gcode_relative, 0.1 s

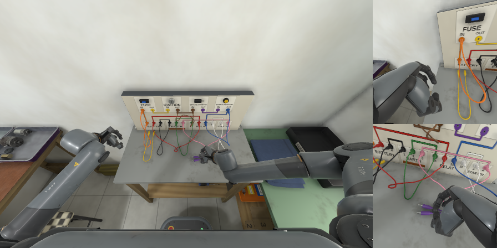R 444 -83 34, -10 42 -90, 97 -17 -18, 0, tips 17 42 106, 24 51 107, 6 45 63, -14 42 56. L 471 328 167, 12 -37 -92, -82 -56 12, 11, tips 17 -27 108, 26 -66 109, 6 -44 75, -13 -40 66. Base. Head 0 49. Camera 129 0 699, 66 0 -75, 0 -100 0

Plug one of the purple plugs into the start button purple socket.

T1 M100 (thumb) -0.5 -6.9 2.0
T1 M100 (index) 0.5 7.0 2.3
T1 M100 (middle) 0.0 0.0 3.1
T1 M100 (ring) -0.1 0.0 3.1
T2 G91 G1 X0.0 Y0.0 Z0.0 A0.0 B0.0 C0.0 S11.4
